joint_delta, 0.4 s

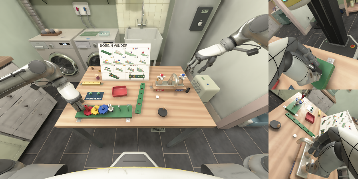R joints 45 80 -21 109 118 -81 -42, 557 -356 200, 6 0 -100, 14 99 1, 25, tips 15 30 134, 26 71 135, 6 71 135, -11 43 72. L joints 28 78 -22 126 123 -90 -71, 400 324 60, -4 1 -100, 57 82 -2, 14, tips 16 -34 135, 26 -64 136, 7 -64 135, -12 -47 60. Torso joints 637. Base. Head 0 48. Camera 133 0 514, 67 0 -75, 0 -100 0

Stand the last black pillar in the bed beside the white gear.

R519417490361532306156499t500500500i500500500m500500500r500500500 L479617602526585607647511t499504499i500492499m500494501r500502507 B500500500 E500500
